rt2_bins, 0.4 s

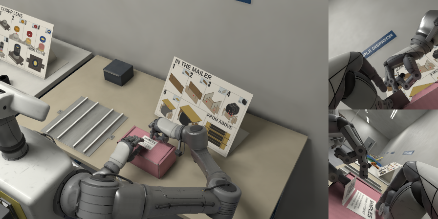R 595 -53 108, 3 57 -82, 4 82 57, 0, tips 22 47 87, 19 48 133, 6 47 80, -11 43 72. L 520 -47 121, 90 -3 -43, -43 1 -90, 6, tips 16 -35 134, 17 -68 135, 6 -47 80, -11 -44 72. Base. Camera -270 -674 1257, 61 39 -68, 53 -85 -1

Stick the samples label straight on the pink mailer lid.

0 128 127 131 128 128 128 255 128 128 128 128 131 129 128 128 128 128 128 128 128 128 128 128 128 128 231 127 130 128 128 128 128 128 128 128 128 128 128 128 128 128
